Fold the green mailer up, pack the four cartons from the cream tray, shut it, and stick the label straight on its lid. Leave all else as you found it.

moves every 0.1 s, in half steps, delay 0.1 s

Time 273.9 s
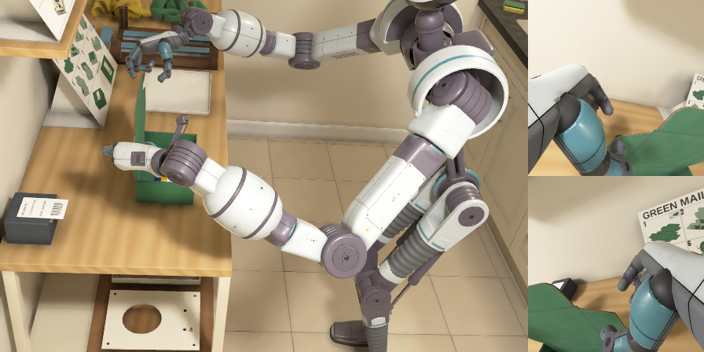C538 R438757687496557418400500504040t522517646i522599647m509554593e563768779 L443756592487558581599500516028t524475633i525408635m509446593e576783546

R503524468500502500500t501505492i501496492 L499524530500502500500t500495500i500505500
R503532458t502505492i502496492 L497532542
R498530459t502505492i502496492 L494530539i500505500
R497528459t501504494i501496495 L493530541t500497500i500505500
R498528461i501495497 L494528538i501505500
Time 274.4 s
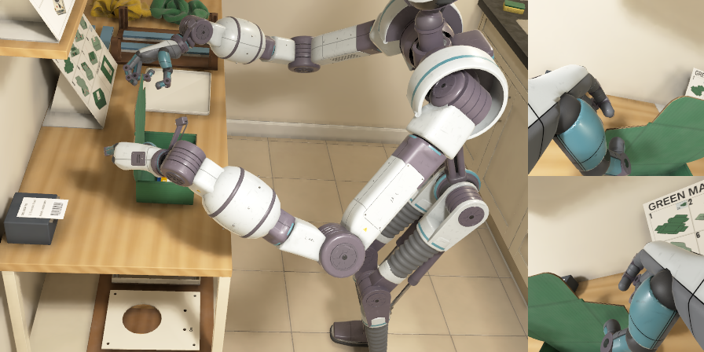C538 R439762679496557418400500505030t524523636i524593637m509554593e562772775 L442762600488558581599500515020t524470633i525414635m509446593e576786550

R498518475t500503498i500496499 L498518524t500498500i501505500
Rt500502500i500495500 L500510514t500498500i501505500
R502508488t500502500i500495500 L500508512t500497500i500505500
Rt500503500i500495500 Lt500496500i500505500
Rt500505500i500495500 Lt500496500i500505500
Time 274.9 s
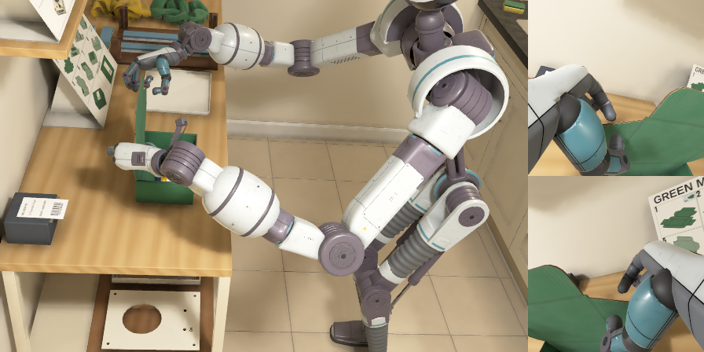C538 R438765676495557418400499506023t524527633i525586635m509554589e562773773 L442764603487557581599500516012t524466633i526422635m509446589e577787552

Ri500495500 Lt500496500i501505500
Rt500504500i500495500 Lt500497500i501505500
Rt500503500i500495500 Lt500497500i501505500
Rt500503500i501495500 Lt500496500i500505500
Rt500503500i501495500 Lt500496500i500505500
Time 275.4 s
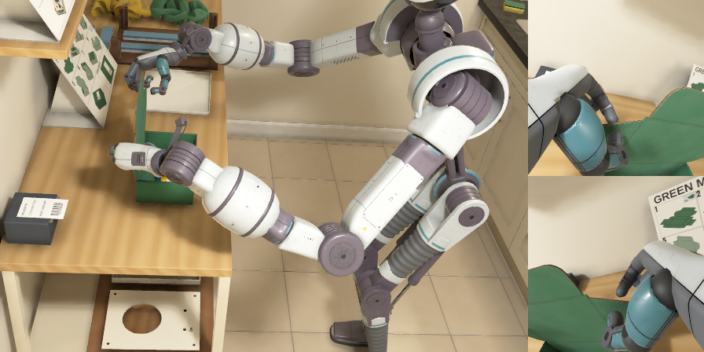C538 R438765676495557418400499506013t524533633i526578635m509554589e562773773 L442764603487557581599500516003t524461633i528430635m509446589e577787552

Rt500504500i501495500 Lt500495500i500504500
Rt500504500i500495500 Lt500495500i500500499
Rt500504500i500495500 Lt500495500i500499500
Rt500504500i500495500 Lt500495500
Rt500504500i501495500 Lt500495500
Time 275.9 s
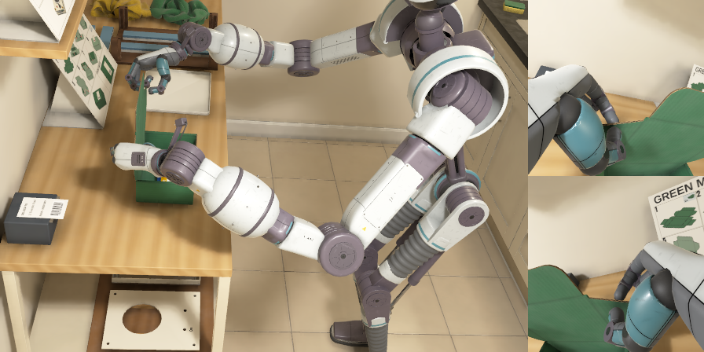C538 R438765676495557418400499506003t524539633i527570636m509554589e562773773 L442764603487557581599500516000t524454633i527432635m509446589e577787552

Rt500505500i501495500 Lt500499499i500502499
Rt500505500 Lt501495496i501507496m500500501
Rt500505500i500500499 Lt501491494i502511494m500500497
Rt500505500 Lt501489494i502511494m500500497
Rt500501500 Lm500500496
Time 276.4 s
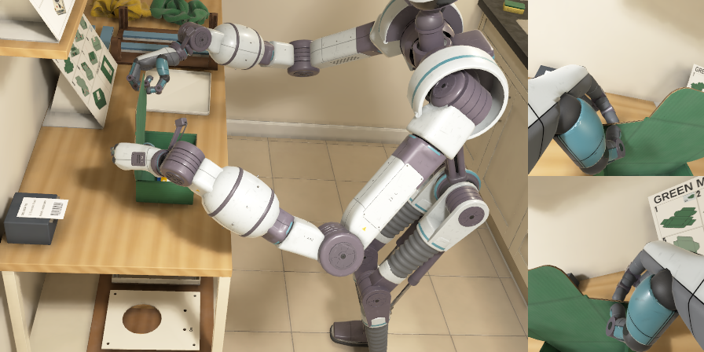C538 R438765676495557418400499506000t524545634i528567636m509554589e562773773 L442764603487557581599500516000t524453632i528434634m509445587e577787552

Rt501503498i501495498m500501503 Lt502488495m500500496
R501510492500496500500t501508495i501490495m500500499 L499508506m500500496
R499514496500492500500t502512493i502488493m500500497 L500512502500502502500m500500496
R502516500500500498500i502489494m500500497 L506516501500494502500
R510516500500518498500m500500496 L514518502500480500500m500499497
